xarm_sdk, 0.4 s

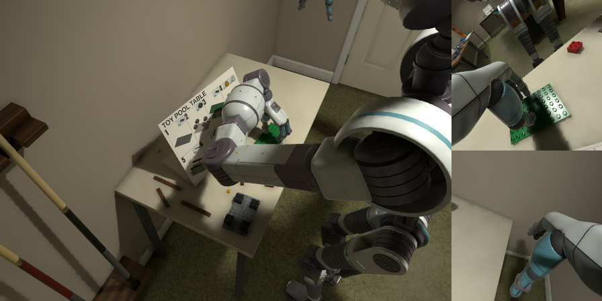R 604 -572 1112, 0 0 -100, 100 0 0, 119, tips 21 -14 152, 30 130 154, 6 130 155. L 479 -140 786, 1 -1 -100, 100 9 0, 42, tips 21 -27 153, 30 -89 155, 5 -89 155. Camera 47 690 1866, 39 -46 -80, -77 -64 0
right.set_servo_cartesian([604.0, -572.2, 1112.2, -180.0, -0.1, 90.0])
right.set_gripper_position(850)
right.move_thumb(21.3, -13.5, 151.9)
right.move_index(29.9, 129.6, 153.6)
right.move_middle(5.7, 130.3, 154.5)
left.set_servo_cartesian([479.5, -140.4, 786.2, 179.7, 0.6, 95.2])
left.set_gripper_position(299)
left.move_thumb(21.3, -26.7, 152.9)
left.move_index(29.8, -88.8, 154.6)
left.move_middle(5.3, -89.1, 154.6)

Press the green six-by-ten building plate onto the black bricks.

right.set_servo_cartesian([604.1, -572.6, 1112.0, -180.0, -0.1, 90.0])
right.move_thumb(21.3, -13.4, 152.0)
right.move_index(30.0, 129.5, 153.6)
left.set_servo_cartesian([483.1, -138.7, 776.1, 179.7, 0.6, 95.3])
left.set_gripper_position(300)
left.move_thumb(21.5, -26.6, 152.9)
left.move_middle(5.3, -89.2, 154.6)
